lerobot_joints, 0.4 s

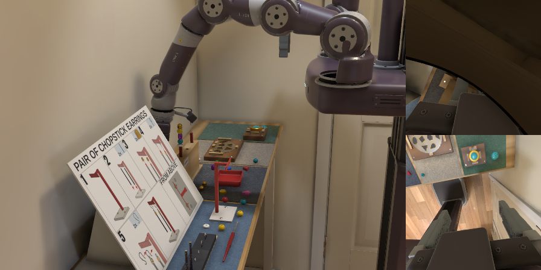R joints 40 -6 16 135 -1 35 -39, 238 -338 1128, 0 0 -100, 0 -100 0, 94. L joints -10 73 -4 80 -8 25 35, 562 115 878, 12 4 -99, 31 -95 0, 21. Torso joints 823. Base. Camera 117 1372 1389, 23 -92 -31, -97 -23 -2
{"right_j1.pos": 39.6, "right_j2.pos": -5.6, "right_j3.pos": 15.9, "right_j4.pos": 134.8, "right_j5.pos": -0.6, "right_j6.pos": 34.7, "right_j7.pos": -39.1, "right_grip.pos": 100, "left_j1.pos": -9.8, "left_j2.pos": 73.0, "left_j3.pos": -3.5, "left_j4.pos": 79.7, "left_j5.pos": -8.1, "left_j6.pos": 24.6, "left_j7.pos": 35.2, "left_grip.pos": 22, "t1.pos": 822.7, "forward.pos": 0.0, "left.pos": 0.0, "turn_left.pos": 0.0}

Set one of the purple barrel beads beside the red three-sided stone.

{"right_j1.pos": 39.7, "right_j2.pos": -5.6, "right_j3.pos": 15.9, "right_j4.pos": 134.9, "right_j5.pos": -0.6, "right_j6.pos": 34.7, "right_j7.pos": -39.2, "right_grip.pos": 100, "left_j1.pos": -9.7, "left_j2.pos": 82.1, "left_j3.pos": -3.0, "left_j4.pos": 71.2, "left_j5.pos": -7.6, "left_j6.pos": 24.1, "left_j7.pos": 36.3, "left_grip.pos": 22, "t1.pos": 822.8, "forward.pos": 0.2, "left.pos": 0.0, "turn_left.pos": 0.0}
